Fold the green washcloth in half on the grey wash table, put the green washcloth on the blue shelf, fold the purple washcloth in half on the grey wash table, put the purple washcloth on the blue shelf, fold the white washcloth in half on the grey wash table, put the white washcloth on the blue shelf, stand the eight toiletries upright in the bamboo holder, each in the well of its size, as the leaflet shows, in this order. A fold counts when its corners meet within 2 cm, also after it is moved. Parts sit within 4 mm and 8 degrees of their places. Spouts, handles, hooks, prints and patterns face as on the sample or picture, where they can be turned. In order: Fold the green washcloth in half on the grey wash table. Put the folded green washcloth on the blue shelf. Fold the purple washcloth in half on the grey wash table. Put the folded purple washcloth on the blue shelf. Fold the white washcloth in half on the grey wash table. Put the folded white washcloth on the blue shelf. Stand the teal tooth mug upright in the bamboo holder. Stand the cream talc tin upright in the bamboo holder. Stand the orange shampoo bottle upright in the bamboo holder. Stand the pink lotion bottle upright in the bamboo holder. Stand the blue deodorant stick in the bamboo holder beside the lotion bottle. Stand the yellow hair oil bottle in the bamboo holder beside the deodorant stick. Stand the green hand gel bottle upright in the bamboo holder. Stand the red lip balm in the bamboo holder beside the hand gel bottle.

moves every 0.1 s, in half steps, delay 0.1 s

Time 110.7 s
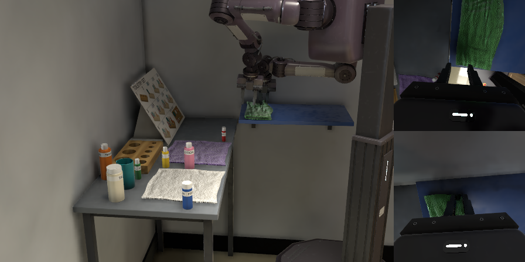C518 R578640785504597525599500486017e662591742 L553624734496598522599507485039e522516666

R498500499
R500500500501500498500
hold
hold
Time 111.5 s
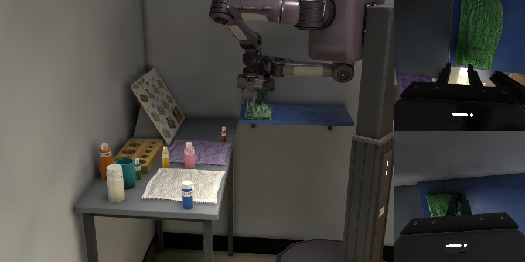C518 R576640785506597526599498485009e659590743 L553624734496598522599507485039e522516666

R500502500500500500495
hold
hold
R503502499
hold
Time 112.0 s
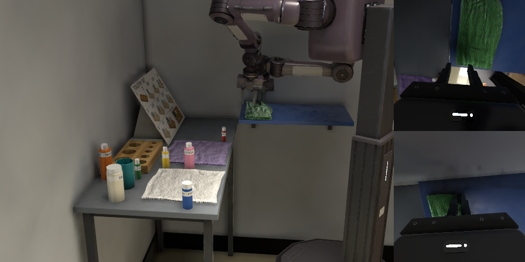C518 R576640785506597525599498485007e659590743 L553624734496598522599507485039e522516666

hold
R500500500
R497496498
R492492498
R490486497
R489482496
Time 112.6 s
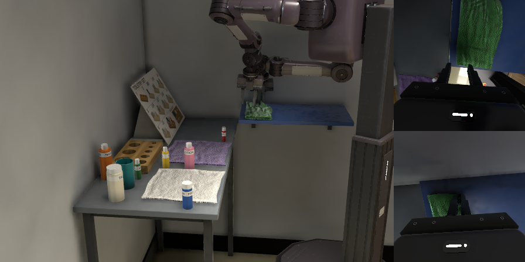C518 R575639785506597525599498485006e658590744 L553625734496598522599507485039e522516666

R484480496
R484478496
R486480497
R488482498
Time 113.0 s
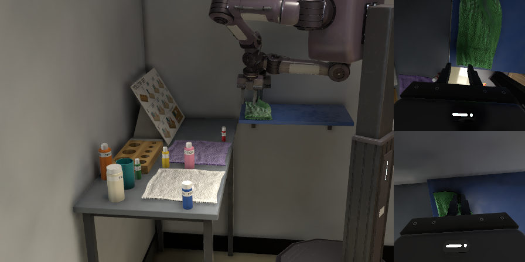C518 R571635784506597525599498485006e655589745 L553624734496598522599507485039e522516666

R488484498
R492488498
R495492497
hold
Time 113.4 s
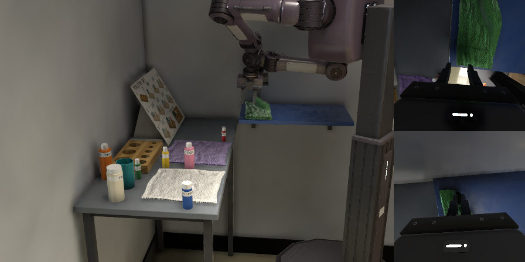C518 R569632784506597526599498485006e652588746 L553624734496598522599507485039e522516666

hold
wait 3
R503498499 L511502497498500499500
R505500498501500503500 L523506497496500500500
R508502498 L536512497494498503500
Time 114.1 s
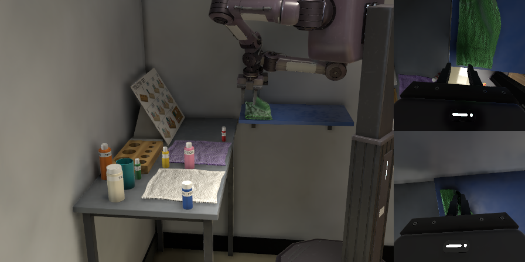C518 R569632784506597526599498485006e652588746 L554625734496598521599507485039e523516667

R512502500501500503500 L550516496492498502497
R513504501501500503500 L560522495490500501500
R514504499501500503500 L560524495489500503500
R514504499500500504500 L559524494489500503500
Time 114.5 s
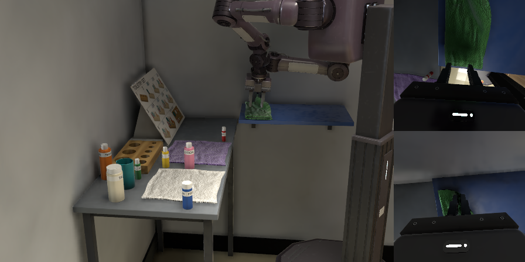C518 R570633784504596526599500485006e655589745 L563628734495599515599507486039e527520675

R515506497500500504500 L553524496489500503500e535522547
R514506496501500503500 L541524496492498502500e531520538
R513504498501500503500 L530522496496498500500e521516523
R515506497501500503500 L515518497498500499500
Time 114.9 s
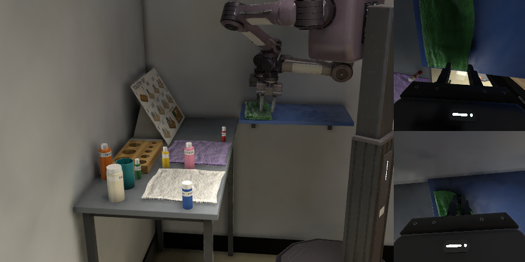C518 R573634784501597526599503485006e659590744 L575634733493599507599508486039e534525685

R515504497502500505500 L505516498
R518506496 L504518498
R517504498501500503500 L501516498
R513504498501500503500 L501512498
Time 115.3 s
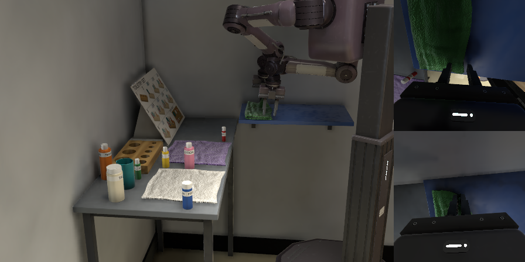C518 R577636784499596526599506485006e664591741 L577639733493600506599508486036e537528687

R509504496501500503500 L504506498
L501502498
hold
hold
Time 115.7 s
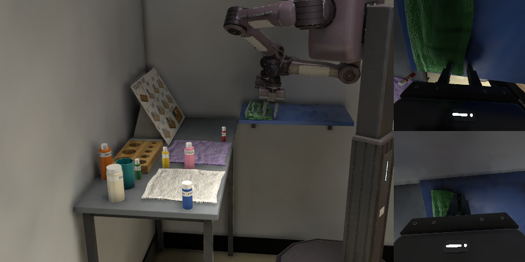C518 R579637783497596527599507485006e666591740 L577640733493600507599508486037e537529687

R501498498
hold
hold
L500500496
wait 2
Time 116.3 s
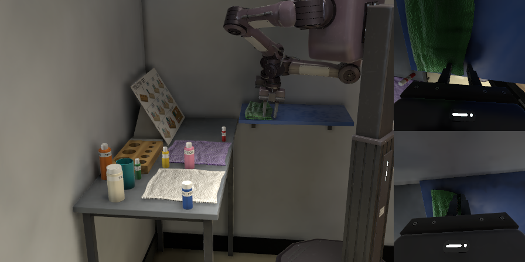C518 R579636783497596527599507485006e666591741 L577640733493600507599508486036e537529687

hold
L501500498500500500494
hold
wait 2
L501500498500500500494
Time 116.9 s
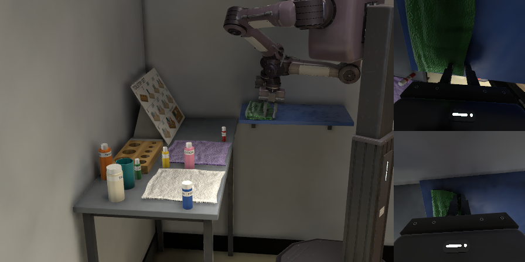C518 R579636783497596527599507485006e666591741 L577640733493600507599508486031e537529687

hold
hold
hold
L502500497500500500495
hold
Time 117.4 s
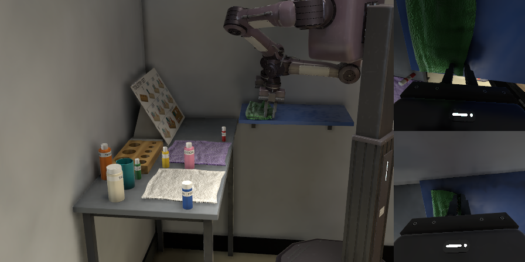C518 R579636783497596527599507485006e666591741 L577640733493600506599508486020e537529687

hold
hold
L499500497500500500496
hold
hold
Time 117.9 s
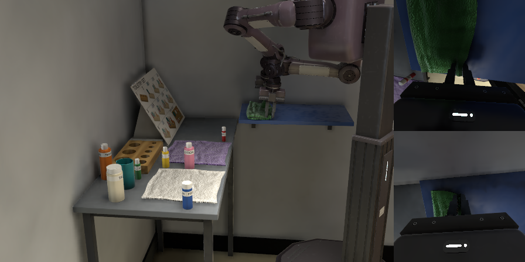C518 R579636783497596527599507485006e666591741 L577640733493600506599508486016e537529688

L501500498
L501500498500500500496
hold
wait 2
L501500498501500498493
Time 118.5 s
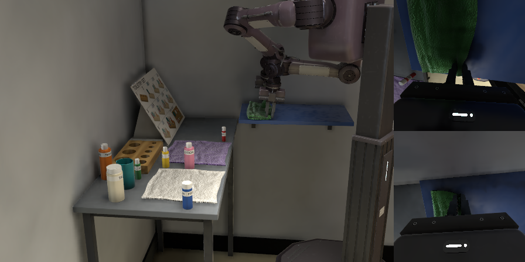C518 R579636783497596527599507485006e666591741 L577640733492600506599508486013e537529688

L501500498501500498493
L501500498500500500500
hold
hold
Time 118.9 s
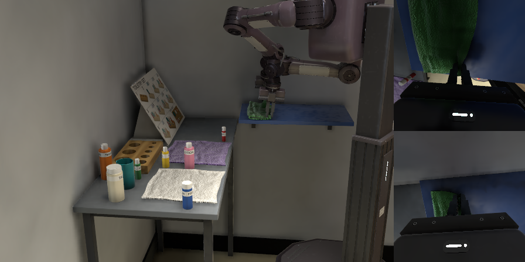C518 R579636783497596527599507485006e666591741 L577640733493600506599508486008e537529688

hold
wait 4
R498494499 L498494496
R495488497499500502500 L495488497502500501500
R491480495497500505500 L488480498
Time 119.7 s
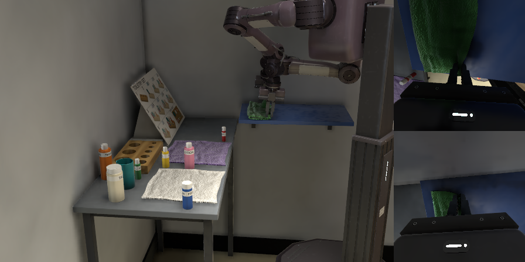C518 R579636784497596527599507485006e666591741 L576640733493600506599508486008e537529687

R489476491497500505500 L484470496503500502500
R487470490497498505500 L478462494502500504500
R483466493496498507500 L473460494502500504500e486464488
R483464493496500507500 L473458494502502504500e485462487
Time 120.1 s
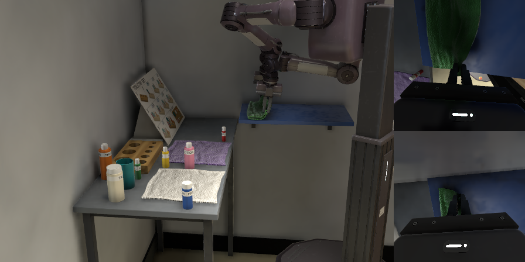C518 R575629782492597523598511486006e663592739 L571632732490599509598511486008e533522684

R483464493497500505500 L473458494504500505500
R482464492497500505500 L475460495504500505500
R482466492497500505500 L475462495502500504500
R480462491497500505500 L472458493502500504500
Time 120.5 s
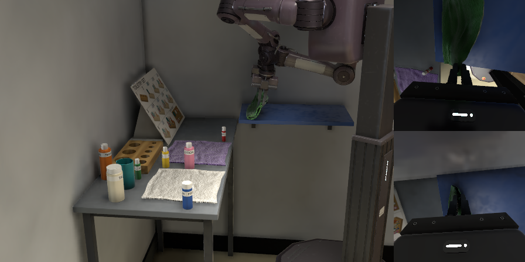C518 R572623781489597521598514485006e660592739 L566624732488599511598514486008e531517681

R478460490497498505500 L470456492504500505500
R475456491496498507500 L468454491504502505500
R475458491496500507500e467492493 L468454491504502505500
R477460492499500506500e471492495 L471458490504500505500
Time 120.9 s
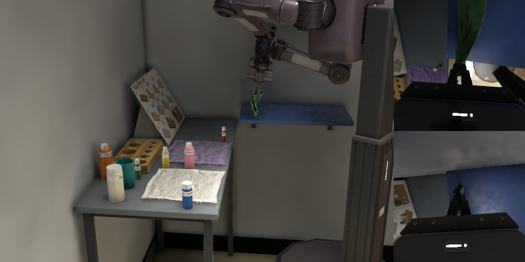C518 R566613779484597518597518486006e653591738 L558613730484598514597518485008e526509673

R482466492500500504500 L474464492504500505500
R488474493498500503500 L481474494
R491482495 L489482496501500503500
R497490498 L497490498
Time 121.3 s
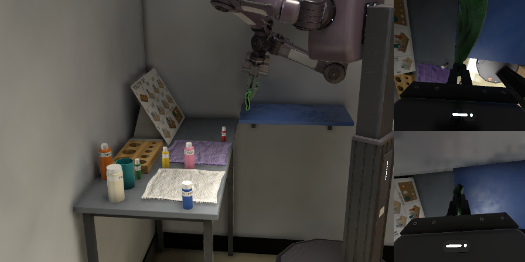C518 R562607778482597517597521486006e650590738 L554608729482597516597520486008e525506668

hold
hold
hold
hold
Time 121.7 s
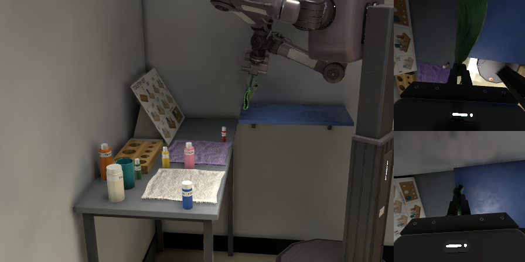C518 R562607778482597517597520486006e649590738 L553607729482597516597521486008e525505668

hold
hold
hold
hold
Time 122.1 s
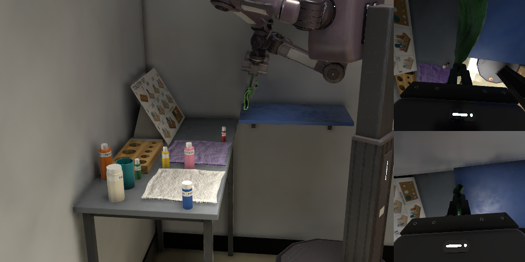C518 R562607778482597517597520486006e649590738 L553607729482597516597521486008e525505668

hold
hold
hold
hold
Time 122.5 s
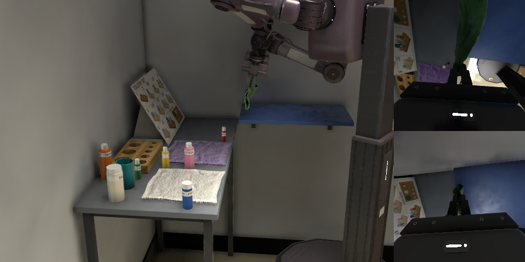C518 R562607778482597517597520486006e649590738 L553607729482597516597521486008e525505668

hold
hold
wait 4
B501500500
B506503501
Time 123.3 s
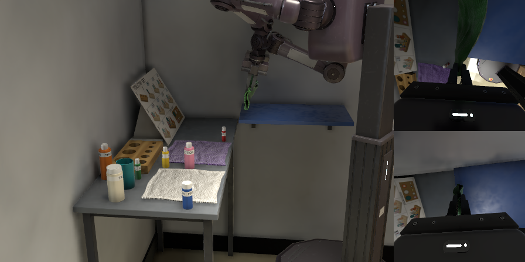C518 R562607778482597517597520486006e649590738 L553607729482597516597521486008e525505668

B514507504
B523512506
B531515508
B538518509
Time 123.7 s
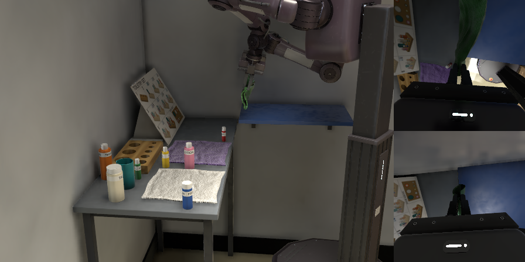C518 R554607779481597517597521487006e638590741 L546607730481597516597521487008e515505669

B542521510
R502498497 B544522511
B544522511
B543521511
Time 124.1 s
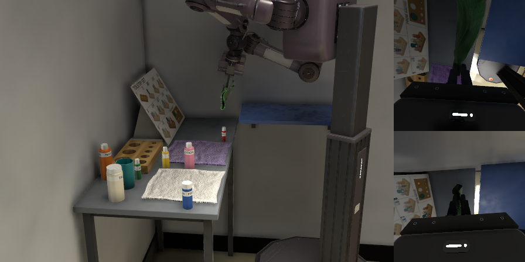C518 R529607782481597516597520490006e615590747 L522607733481597515597521490008e494505671

B540520510
B535517509
B528514507
B521510505
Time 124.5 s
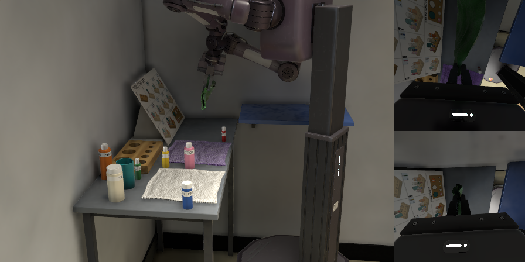C518 R509607784481597516598520492006e600590750 L504607734481597515598521493008e480505671

B512506503
B504502501
hold
hold
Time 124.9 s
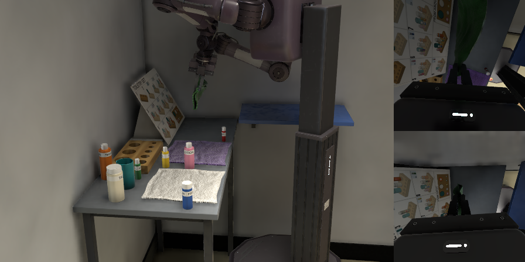C518 R502607784481597516598520493006e593590752 L497607735480597515598521494008e474505671

hold
hold
hold
hold
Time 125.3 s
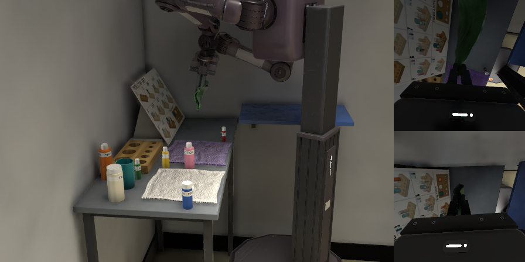C518 R503607784481597516598521493006e592590752 L498607735480597515598521494008e474505671

hold
hold
hold
hold
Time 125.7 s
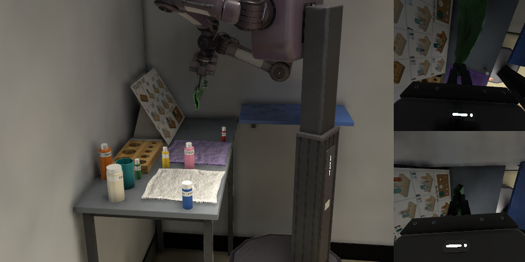C518 R502607784481597516598521493006e592590752 L498607735480597515598521494008e474505672

hold
hold
hold
hold
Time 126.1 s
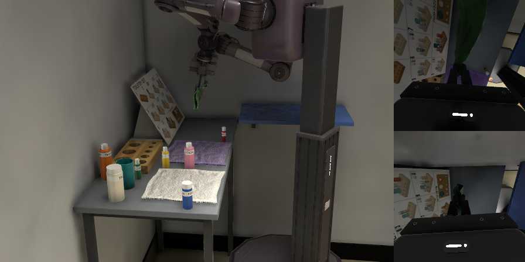C518 R502607784481597516598520493006e592590752 L497607735480597515598521494008e474505672

hold
hold
hold
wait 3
R498506499 L498506499498500499500
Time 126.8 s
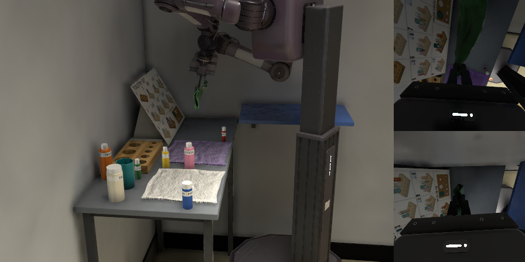C518 R502607784481597516598520493006e592590752 L498607735480597515598521494008e474505671

R496516499498502499500 L496516499496502499500
R492528502496502499500 L491528499496502499500
R488538504494502498500 L486540500494502498500
R485548504494504498500 L483548500492504497500
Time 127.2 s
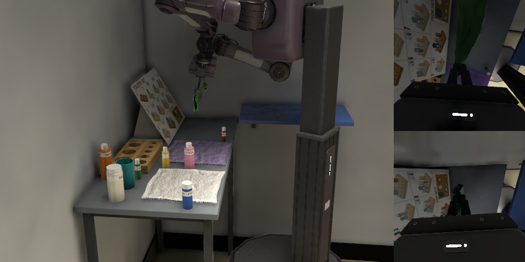C518 R501611785481597514598520492006e591590751 L496611735481597513598520492008e474507673

R484552506494504498500 L483552503489504498500
R487554505495504497500 L483556500489504498500
R488554507495504497500 L486554500491504496500e506528519
R491550503495504497500 L488550499493504496500e509524523
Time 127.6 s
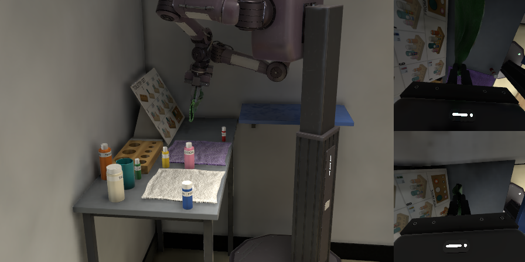C518 R497624786485598510598516488006e587589748 L491624736484599505598517487008e475516677

R494544501497502498500e488494497 L493544500495502497500e508526517
R502534501498502499500e489498498 L501534498
R509528497499500497500e494500498 L508528498499500497500
R515522496499500497500 L514522497501500496500
